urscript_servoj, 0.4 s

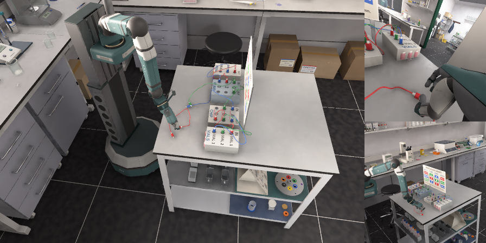R joints 26 64 111 -37 31, 548 -200 30, 26 22 -94, 64 -77 0, 12, tips 18 27 106, 18 66 108, 6 43 75. Torso joints 822. Base. Camera 1007 -1030 1173, -30 58 -76, 91 41 -5
servoj([0.4478, 1.1164, 1.9435, -0.6421, 0.5461])
rq_move(222)
set_thumb([0.018, 0.027, 0.106])
set_index([0.018, 0.066, 0.108])
set_middle([0.006, 0.043, 0.075])
set_torso([0.822])
set_base([0.000, 0.000, 0.0000])

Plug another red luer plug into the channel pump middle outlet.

servoj([0.4339, 1.1781, 1.8912, -0.6506, 0.5466])
set_thumb([0.018, 0.028, 0.106])
set_middle([0.006, 0.044, 0.074])
set_base([0.000, 0.000, 0.0005])
